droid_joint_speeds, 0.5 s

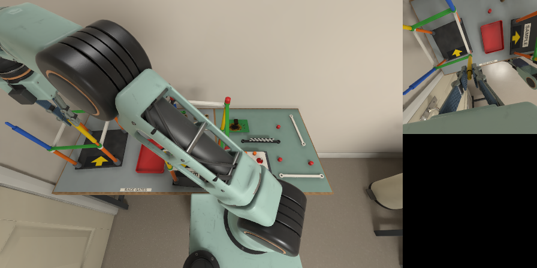R joints -63 48 0 52 0 81 63, 322 570 375, 0 0 -100, 0 -100 0, 14. Torso joints 445. Base. Head 0 57. Camera -10 135 807, 54 0 -84, 0 -100 0

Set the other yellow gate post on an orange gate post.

[0.00, 0.01, 0.00, 0.05, 0.00, -0.06, 0.00, 0.94, 0.000, 0.000, 0.000, 0.000, 0.00, 0.00]
